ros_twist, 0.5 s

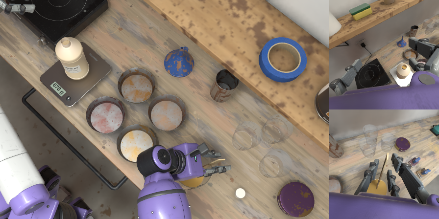R 536 -399 1077, 59 -47 -66, -63 -78 0, 32. L 507 287 1311, 77 -36 -53, -42 -91 0, 128. Camera 261 -382 2148, 26 18 -95, 68 -73 4

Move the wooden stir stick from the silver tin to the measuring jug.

right_twist: {linear: {x: -0.059, y: 0.046, z: 0.102}, angular: {x: 0.00, y: 0.00, z: 0.00}}
right_gripper: {position: 0.090}
left_twist: {linear: {x: 0.000, y: 0.000, z: 0.000}, angular: {x: 0.00, y: 0.00, z: 0.00}}
left_gripper: {position: 0.128}
